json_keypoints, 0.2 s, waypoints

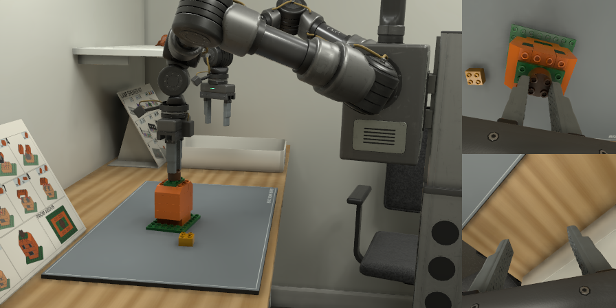R 589 -210 976, 0 0 -100, 95 -32 0, 67. L 510 278 934, 0 0 -100, 9 -100 0, 25. Base. Camera -65 1488 1242, 33 -92 -20, -94 -34 2
{"right": {"points": [589.6, -209.8, 1096.1, 548.5, -195.7, 976.2, 630.4, -223.5, 976.1]}, "left": {"points": [510.2, 277.9, 1053.7, 512.1, 255.7, 933.7, 508.1, 300.1, 933.7]}, "base": [0.0, 0.0, 0.000]}

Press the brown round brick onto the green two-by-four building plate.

{"right": {"points": [589.8, -209.5, 1096.0, 548.6, -195.5, 976.1, 630.6, -223.3, 976.0]}, "left": {"points": [509.5, 278.5, 1053.5, 510.3, 268.6, 933.5, 508.5, 288.5, 933.5]}}
